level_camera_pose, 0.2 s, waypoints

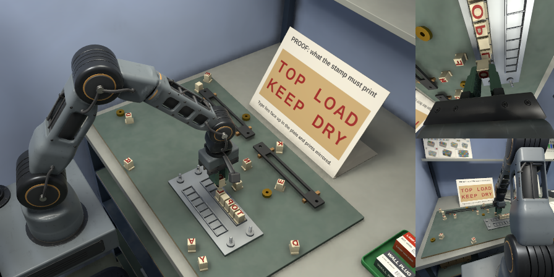R 25 974 885, 0 100 0, -84 1 -54, 19. Base. Camera 1070, 0 69 73, 100 0 0
R506744471500600500416501446019 B500500500

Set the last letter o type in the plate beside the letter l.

R504744473500600500416500446000
